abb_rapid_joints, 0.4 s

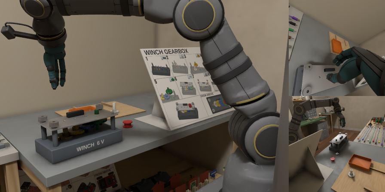R joints -47 23 -8 66 -33 84 80, 480 236 187, 0 0 -100, 77 -63 0, 32, tips 13 17 105, 20 61 105, 6 62 105. Torso joints 387. Base. Camera -160 508 290, 73 -65 -20, -67 -75 -1
MoveAbsJ [-47.1,22.8,-8.2,66.4,-33.2,84.3,80.5], vmax, fine, tool0;
g_MoveTo 31.9;
Set_thumb [12.8,17.0,104.6];
Set_index [19.8,61.2,105.3];
Set_middle [5.8,61.9,105.4];
Set_torso [387.3];
Set_base [0.0,0.0,0.0];

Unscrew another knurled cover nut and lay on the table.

MoveAbsJ [-47.6,37.4,-8.7,54.5,-31.8,87.1,88.8], vmax, fine, tool0;
Set_thumb [12.6,17.1,104.5];
Set_index [19.8,61.3,105.3];
Set_middle [5.8,61.4,105.4];
Set_base [-0.1,0.1,0.0];
